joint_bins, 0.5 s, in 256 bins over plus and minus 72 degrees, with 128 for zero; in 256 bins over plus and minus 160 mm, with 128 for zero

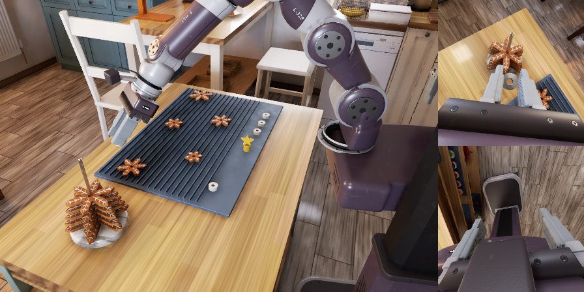R joints -21 -12 12 137 0 43 21, 255 -111 274, 0 0 -100, 0 -100 0, 94. L joints 91 35 -3 102 -59 22 -95, -25 727 259, -34 51 -79, 83 56 1, 26. Torso joints 734. Base. Camera -619 405 693, 80 11 -59, 14 -99 1

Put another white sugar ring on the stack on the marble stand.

128 128 128 128 128 128 127 255 134 146 121 103 152 139 104 61 128 128 128 128
